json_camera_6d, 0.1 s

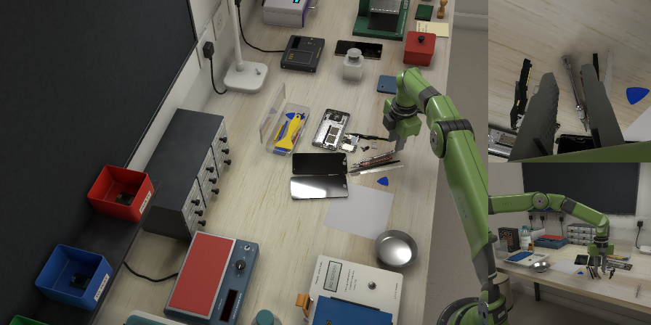R 416 -47 1345, 10 61 78, 31 73 -61, 25. Camera 1101, -9 -61 -78
{"arm": {"position": [0.416, -0.047, 1.345], "rotation": [0.945, -0.303, 0.121, 0.312, 0.728, -0.610], "gripper": 0.025}}

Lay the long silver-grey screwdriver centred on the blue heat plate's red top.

{"arm": {"position": [0.416, -0.047, 1.345], "rotation": [0.946, -0.303, 0.120, 0.311, 0.730, -0.609], "gripper": 0.025}}
